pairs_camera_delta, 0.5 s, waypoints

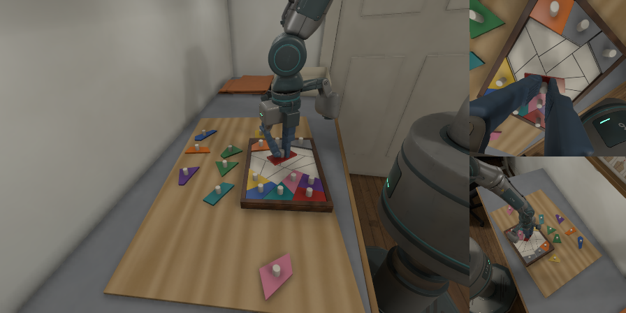R 134 -14 589, 11 79 60, 97 -22 13, 12. Base. Camera 428, -8 -80 -59

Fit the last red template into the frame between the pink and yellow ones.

position x=-9 y=+33 z=-13 rotation rx=-1.8 ry=-12.2 rz=-9.6 grip=-4 | base forward=+0 left=+0 turn_left=+0.0
